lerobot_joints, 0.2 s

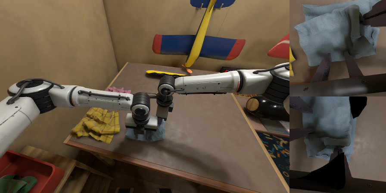R joints 92 25 -107 99 -91 73 -3, 438 -83 812, 0 0 -100, 98 -22 0, 2. L joints 81 17 -99 106 79 -82 84, 361 15 796, 0 0 -100, -12 -99 0, 40. Torso joints 328. Base. Head 0 45. Camera 151 0 1300, 71 0 -71, 0 -100 0
{"right_j1.pos": 92.0, "right_j2.pos": 24.7, "right_j3.pos": -107.5, "right_j4.pos": 99.0, "right_j5.pos": -90.8, "right_j6.pos": 73.3, "right_j7.pos": -3.3, "right_grip.pos": 2, "left_j1.pos": 81.1, "left_j2.pos": 16.5, "left_j3.pos": -98.9, "left_j4.pos": 106.2, "left_j5.pos": 78.8, "left_j6.pos": -81.7, "left_j7.pos": 84.3, "left_grip.pos": 31, "t1.pos": 328.2, "forward.pos": 0.0, "left.pos": 0.0, "turn_left.pos": 0.0, "pan.pos": 0.1, "tilt.pos": 45.0}

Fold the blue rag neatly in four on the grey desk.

{"right_j1.pos": 91.6, "right_j2.pos": 28.5, "right_j3.pos": -107.1, "right_j4.pos": 102.1, "right_j5.pos": -92.2, "right_j6.pos": 70.6, "right_j7.pos": -3.7, "right_grip.pos": 0, "left_j1.pos": 81.1, "left_j2.pos": 16.3, "left_j3.pos": -98.9, "left_j4.pos": 106.1, "left_j5.pos": 78.7, "left_j6.pos": -81.8, "left_j7.pos": 84.4, "left_grip.pos": 31, "t1.pos": 328.2, "forward.pos": 0.0, "left.pos": 0.1, "turn_left.pos": 0.0, "pan.pos": 0.3, "tilt.pos": 45.0}
